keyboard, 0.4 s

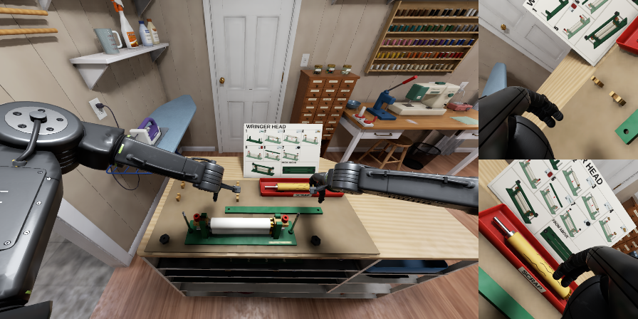R 286 475 372, 13 99 -1, 0 1 100, 57, tips 13 4 105, 20 74 105, 5 74 105, -9 33 55, -18 33 48. L -85 476 379, -13 99 0, -3 -1 -100, 58, tips 13 -4 105, 19 -74 105, 5 -75 106, -9 -34 54, -18 -33 49. Base. Camera 671, 0 65 76, 100 0 0

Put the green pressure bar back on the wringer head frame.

R> d53 f52 w27 j5 little 0 0 1 L> d25 f61 w23 q1 l4 ring 0 0 1
